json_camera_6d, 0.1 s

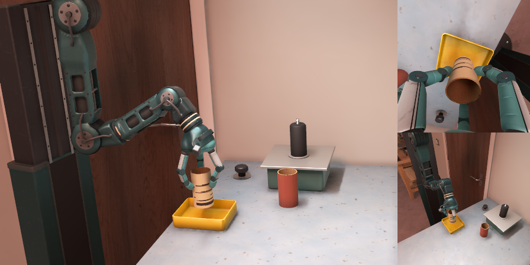R 7 134 1575, 9 96 28, -86 -7 51, 49, tips 0 -33 152, 28 16 152, -28 16 152. Base. Camera 1570, -8 -96 -28
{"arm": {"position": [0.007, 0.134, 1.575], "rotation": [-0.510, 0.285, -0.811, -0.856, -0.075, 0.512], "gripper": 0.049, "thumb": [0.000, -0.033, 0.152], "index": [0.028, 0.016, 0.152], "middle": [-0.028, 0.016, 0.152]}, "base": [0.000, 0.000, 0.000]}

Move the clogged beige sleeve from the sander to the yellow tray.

{"arm": {"position": [0.008, 0.146, 1.579], "rotation": [-0.510, 0.285, -0.811, -0.856, -0.075, 0.512], "gripper": 0.034, "thumb": [0.000, -0.018, 0.146], "index": [0.005, 0.003, 0.142], "middle": [-0.007, 0.004, 0.142]}, "base": [0.000, 0.000, 0.000]}
